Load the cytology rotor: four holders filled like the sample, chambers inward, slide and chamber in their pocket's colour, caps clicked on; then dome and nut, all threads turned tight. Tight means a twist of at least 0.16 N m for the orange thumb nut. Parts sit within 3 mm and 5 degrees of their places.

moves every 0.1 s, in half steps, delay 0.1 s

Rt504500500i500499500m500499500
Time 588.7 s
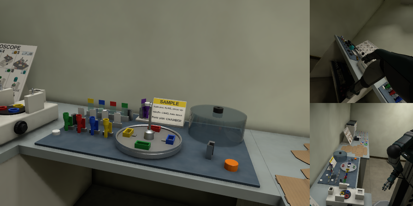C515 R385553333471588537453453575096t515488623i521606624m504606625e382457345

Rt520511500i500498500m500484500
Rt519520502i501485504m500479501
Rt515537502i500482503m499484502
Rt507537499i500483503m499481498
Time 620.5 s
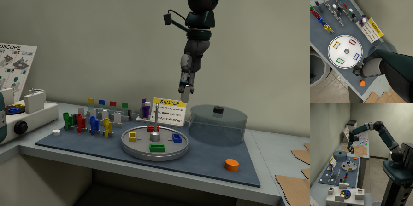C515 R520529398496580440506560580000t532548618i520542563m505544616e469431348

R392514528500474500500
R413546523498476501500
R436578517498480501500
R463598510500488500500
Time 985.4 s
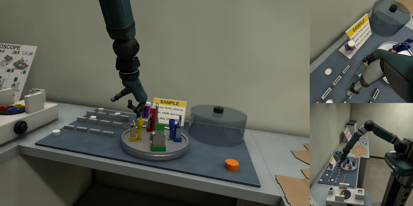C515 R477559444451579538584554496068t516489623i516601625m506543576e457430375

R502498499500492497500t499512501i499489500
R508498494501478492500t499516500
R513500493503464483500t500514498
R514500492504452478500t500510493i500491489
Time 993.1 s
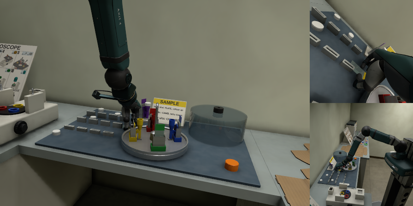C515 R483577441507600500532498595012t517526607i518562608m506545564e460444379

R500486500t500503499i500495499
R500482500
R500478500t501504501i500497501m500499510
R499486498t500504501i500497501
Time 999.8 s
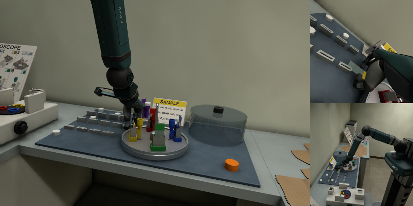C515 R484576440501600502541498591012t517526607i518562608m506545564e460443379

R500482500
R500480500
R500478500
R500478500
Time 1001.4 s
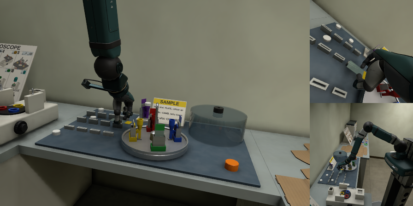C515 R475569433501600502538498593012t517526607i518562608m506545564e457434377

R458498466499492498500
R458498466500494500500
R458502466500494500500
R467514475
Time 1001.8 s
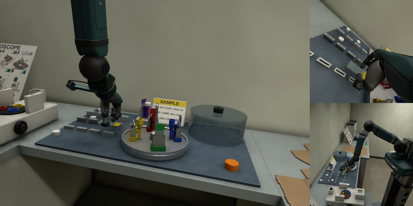C515 R466568425502600502533498594012t517526607i518562608m506545564e453431377

R476524483500496500500
R487520492
hold
hold
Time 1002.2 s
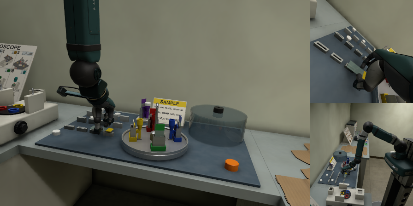C515 R462572422502600502530498595012t517526607i518562608m506545564e451433379

hold
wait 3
R500502500
R500506500
R500508500
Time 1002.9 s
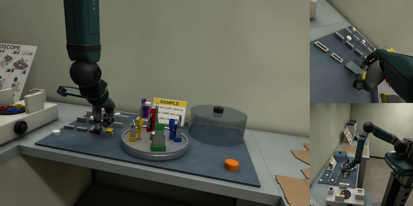C515 R462572422502600502530498595012t517526607i518562608m506545564e451433379

R500508500
R499506498
R499504498
R500502500
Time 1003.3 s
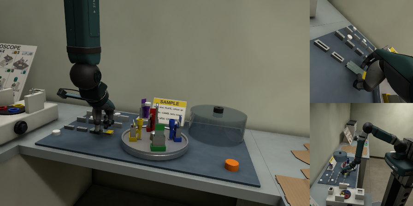C515 R462574422502600502530498595012t517526607i518562608m506545564e452434379

hold
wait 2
R500502500
hold
hold
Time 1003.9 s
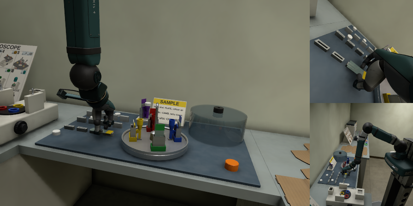C515 R462574422502600502530498595012t517526607i518562608m506545564e452435379

R500502500
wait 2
Rt500501499i500498499
Rt500500501i500499500
Rt500498500i500502500
R500502500t500495501i500504500
Rt499492501i499510500m500499503
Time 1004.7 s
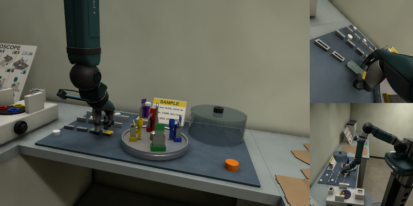C515 R462574422502600502530498595012t517526607i518562608m506545564e452435379

Rt500497500i499508500m500499505
Rt500500499m500500506
Rm500500506
Rm500500505
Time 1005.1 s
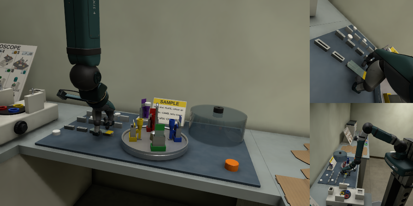C515 R462574422502600502530498595022t517521607i517571608m506544568e452435379

Rt500501500
Rm500500502
hold
Rm500500501
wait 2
R499478498
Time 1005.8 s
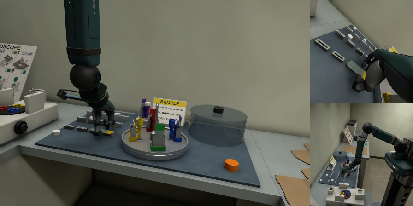C515 R462574422502600502530498595020t517522607i517572608m506544574e452435379

R500454497
R500440497
R500444497
R500464500
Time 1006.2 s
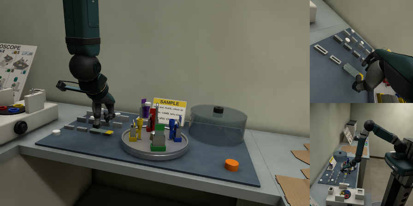C515 R462566422502600502531497595020t517522607i517572608m506544574e451428376

hold
hold
hold
hold
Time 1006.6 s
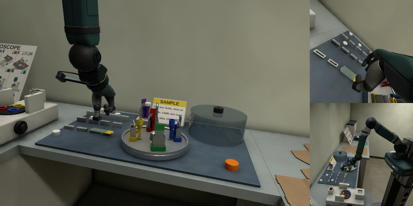C515 R462562422502600502531498595020t517522607i517572608m506544574e450423374

Rt500498504i499503506
Rt501489513i498514514
Rt501477517i498526516
Rt500470512i499529509
Rt499476504
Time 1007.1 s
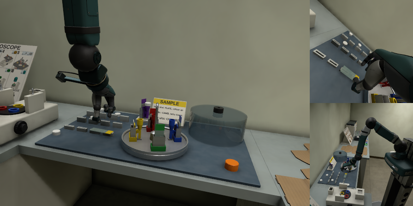C515 R462562422502600502530498595037t518512619i515586622m506544574e450424374

Rt498487500i501508499
Rt498495499
Rt498498500
Rt499510501i500495502
R508506497498498497500t500516501i500489501
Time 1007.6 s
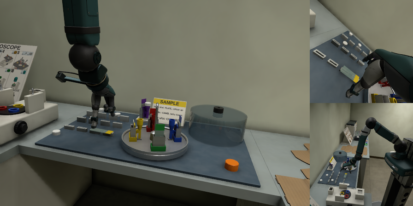C515 R462562422502600502530498595071t516489623i515605624m506544574e450424374

R517510493496496495500t500515501i500489501
R521512492495496494500t500512500i500488500
R521512492496496495500t500513500i500488500
R514508495498498497500t500514500i500487500
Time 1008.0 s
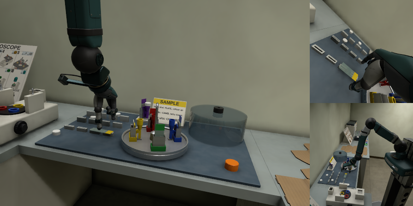C515 R465564421504600500528499596049t515505624i515593625m506544574e452425374

Rt500513500i500488500
Rt500503500i500488500
Rt500501500i500495500
Rt500501500i500495500
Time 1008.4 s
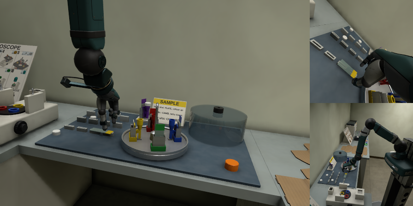C515 R466565420506600499527499596027t515518625i515578625m506544574e453426375

hold
Ri500497500
Rt501510498i501489498m500500498
Rt500504499i500497499m499500500
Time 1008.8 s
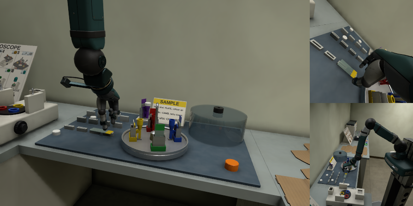C515 R466565420506600499527499596024t515519625i516572625m506544574e453426375

Rt499500500i500502500m500500501
Rt499496501i499506501m500500501
hold
R500504500
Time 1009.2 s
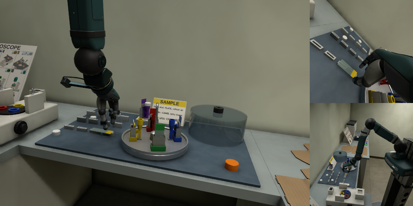C515 R466565420506600499527499596022t515521624i516572625m506544574e453426375

R501510502499498498500
R501518502
R500522503
R500522503500498500500
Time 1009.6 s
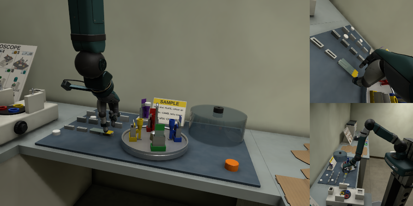C515 R467567420506600498527500596022t515521624i515572625m506544574e453427375

R501522502
R500520500
hold
hold
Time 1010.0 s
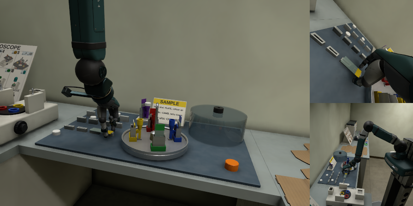C515 R467572421507600498526500597022t515521624i515572625m506544574e454432377

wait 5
R500498500
hold
hold
hold
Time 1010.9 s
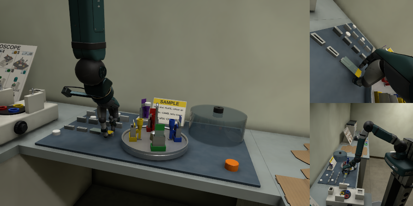C515 R467571421507600498526500597022t515521624i515573625m506544574e454432377

Rt500506500i500496500
hold
Rt500506500i500496500
Rt500505500i500495500
Rt500505500
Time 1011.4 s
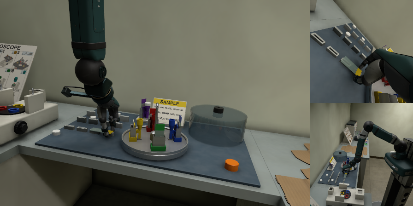C515 R466571421507600498526500597015t515527624i515569625m506544574e454432377

Ri500495500
Rt500500499i500499500
Rt500504499i500495499m500500499
Rm500500497
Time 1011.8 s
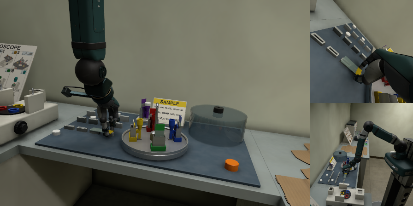C515 R466571421507600498526500597012t515528624i515566626m506544574e454432377

Rt501506499i501495499
Ri501495499m500500497
Rm500500497
Rt500503499i500497499m500500497
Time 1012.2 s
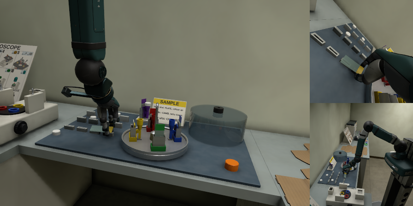C515 R466571421507600498526500597005t516533624i516562625m506544571e454432377

Rm500500497
Rm500500497
hold
hold
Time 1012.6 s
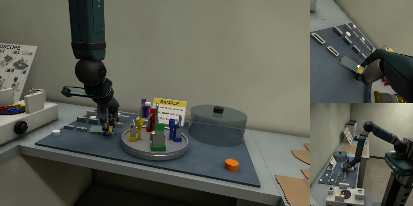C515 R466571421507600498526500597003t516534623i516559624m506544567e454432377

hold
hold
Rt500502500
hold
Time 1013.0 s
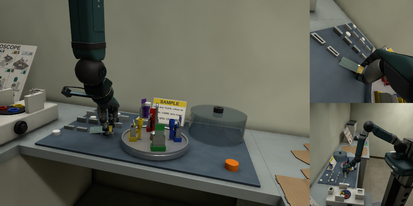C515 R466571421507600498526500597003t516534623i516559624m506544566e454432377

hold
Ri500499500
hold
hold
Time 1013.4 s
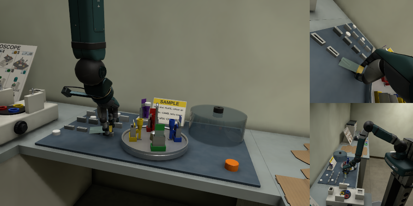C515 R466571421507600498526500597003t516534624i516559624m506544566e454432377

Rt500503499
hold
hold
hold
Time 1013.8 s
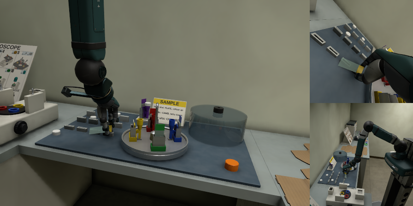C515 R466571421507600498526500597002t516534623i516559624m506544566e454432377

hold
hold
R498490501500498500500
R496484501
R497488500t500502500
